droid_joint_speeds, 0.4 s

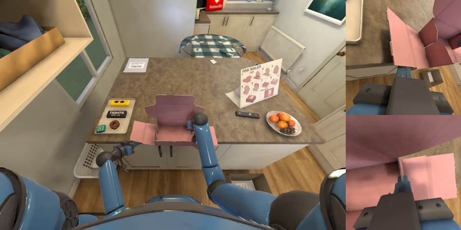R joints -12 10 108 -4 -98 11, 540 -129 964, 34 1 -94, 1 -100 -1, 2. L joints 26 -16 116 46 -72 -41, 455 229 934, 67 -43 -60, -32 -90 29, 0. Torso joints 743. Base. Head 0 52. Camera 102 1 1663, 62 0 -78, 0 -100 0

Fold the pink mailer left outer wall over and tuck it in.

[0.00, 0.00, 0.00, 0.00, 0.00, 0.00, 1.00, 0.03, 0.44, -0.13, 0.26, -0.86, 0.46, 0.67, 0.000, 0.000, 0.000, 0.000, 0.00, 0.00]
